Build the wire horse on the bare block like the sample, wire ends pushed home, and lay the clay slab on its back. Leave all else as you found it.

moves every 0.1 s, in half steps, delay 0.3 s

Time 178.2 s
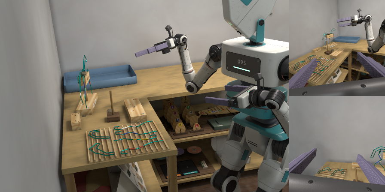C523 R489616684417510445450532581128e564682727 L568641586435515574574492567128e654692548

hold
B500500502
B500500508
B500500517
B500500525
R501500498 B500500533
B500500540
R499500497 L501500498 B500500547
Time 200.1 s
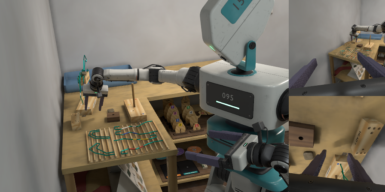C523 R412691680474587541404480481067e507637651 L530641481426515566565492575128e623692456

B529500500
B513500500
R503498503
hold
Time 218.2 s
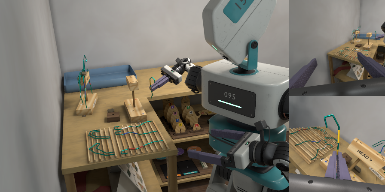C523 R498667684419531450442471576004e578660649 L535641485426515566566492575128e625692457

R492496552472524502500
R487496553472522502500
R484498550470522503500
R480500550470522503500
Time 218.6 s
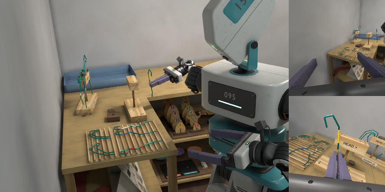C523 R498665696411520459457490590004e575661650 L535641485426515566566492575128e625692457

R478502550470522503500
R472504548470520503500
R468508548467520504500
R462508547468520507500
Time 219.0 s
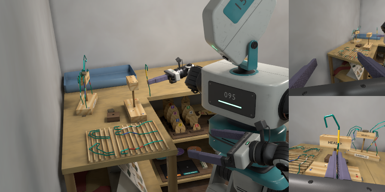C523 R494665707405510471472511595004e571660652 L535641485426515566566492575128e625692457

R452512544468518507500
R443516541468518507500
R431522531473514506500
R426526516479510506500
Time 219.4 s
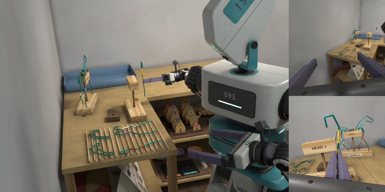C523 R486667717401500484485533593004e564660654 L535641485426515566566492575128e625692457

R434522496491502503500
R454516479503496499500
R475510473509492497500
R487506475509492497500e491508495
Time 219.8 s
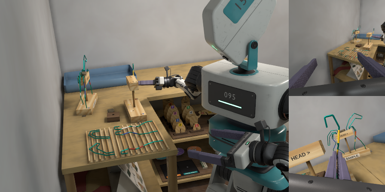C523 R471672722401493493490550586004e554661655 L535641485426515566566492575128e625692457

R492502479509492497500e495506496
R495500482509494497500
R500502481509494497500
R499502483509494499500
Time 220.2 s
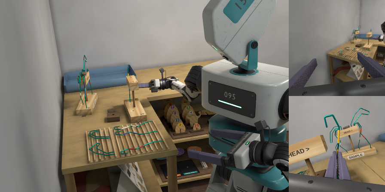C523 R466673717401496487487545588004e550663654 L535641485426515566566492575128e625692457

R500500485507494498500
R500500485507494498500
R501500490505496497500
hold
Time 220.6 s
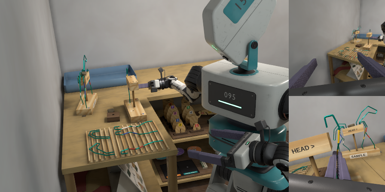C523 R465674713402499483484539591004e551664653 L535641485426515566566492575128e625692457

hold
hold
R501500498
R501502498
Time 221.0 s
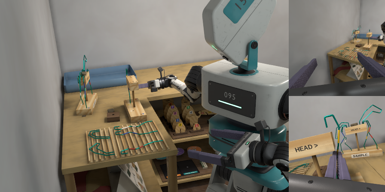C523 R465674711402501480482537591004e552664653 L535641485426515566566492575128e625692457

R501506498
R500508500
R500508500
R498508499
R500510500
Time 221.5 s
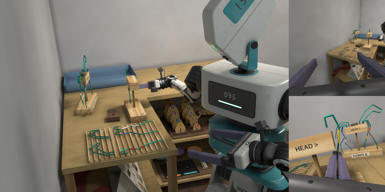C523 R465674711402501480482536591004e552665653 L535641485426515566566492575128e625692457

R500510500
R500510500
R500510500
R500512500
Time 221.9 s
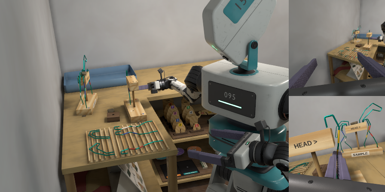C523 R465676711402501480482537591004e551665653 L535641485426515566566492575128e625692457

R500516500
R500516500
R500514500
R500508500
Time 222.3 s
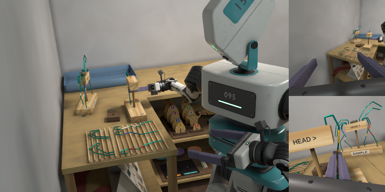C523 R465679711402501480482537591004e550665653 L535641485426515566566492575128e625692457

hold
hold
R500504500500500500510
R500504500500500500509
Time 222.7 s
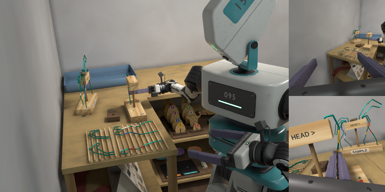C523 R465681711402500480482536591004e549664653 L535641485426515566566492575128e625692457

hold
hold
hold
hold
R510498503
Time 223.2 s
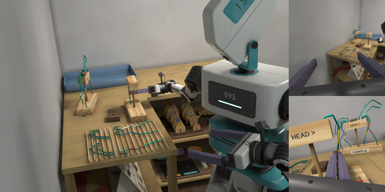C523 R465681711402500480482536591007e549664653 L535641485426515566566492575128e625692457

R527498507
R546498508
R558498508501500498500
R559498500500500494504
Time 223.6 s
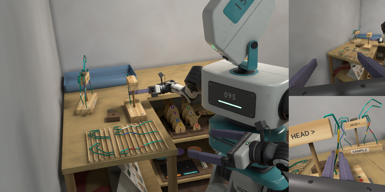C523 R466682711402500480482536591013e549664653 L535641485426515566566492575128e625692457

R551498485502500486500
R541500471503500478500
R526502458503500472500e572524464
R512504449504498468500
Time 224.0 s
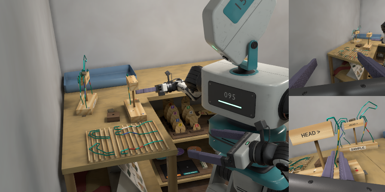C523 R478681712402503481483537591013e556663653 L535641485426515566566492575128e625692457

R502506442507498466500
R498506441507498464500
R496506440505496464500e542486488
R495508437505496466500e521494492
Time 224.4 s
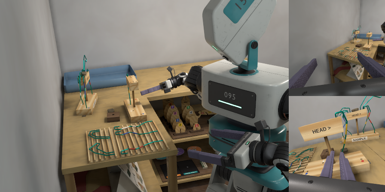C523 R484682704405523481491537592017e572668646 L535641485426515566566492575128e625692457

R495508437505498466500e507504492
R495508437505498464500e495508496
R495508437505500464500e485510501
R492508439507500464500e477512505
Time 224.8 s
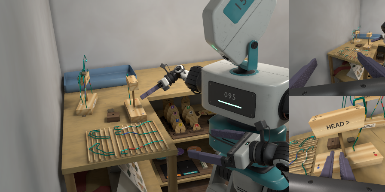C523 R483684691415549481499534594017e582666642 L535641485426515566566492575128e625692457

R492510439507500464500e467510510
R492512439505500464500e467498519
R492512441505500464500e472482527
R491512443507500464500
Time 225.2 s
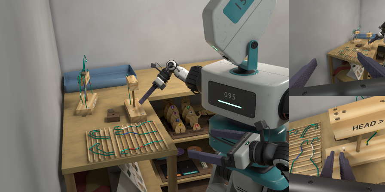C523 R482685677431571485508528596017e580668642 L535641485426515566566492575128e625692457

R489514444507500464500
R488518446507500464500
R487518448507500464500
R486518453507500466500
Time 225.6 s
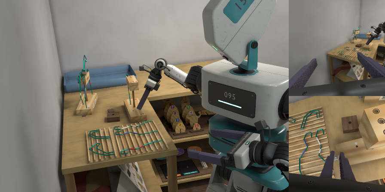C523 R480688664453588490515519597017e573665647 L535641485426515566566492575128e625692457

R485518462505500472500
R487516469504500476500
R490514474504500480500
R490514478504500482500
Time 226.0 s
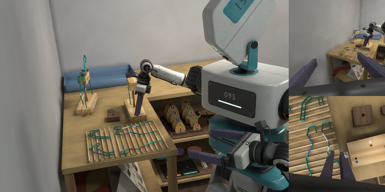C523 R477692653478597496519509598017e560657656 L535641485426515566566492575128e625692457

R491514482502500486500
R492510485502500488500
R496506492
R499502497
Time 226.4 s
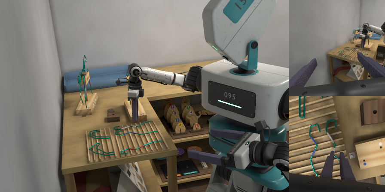C523 R475695647495600499520502598017e549652659 L535641485426515566566492575128e625692457

hold
hold
R500512500
R500524500
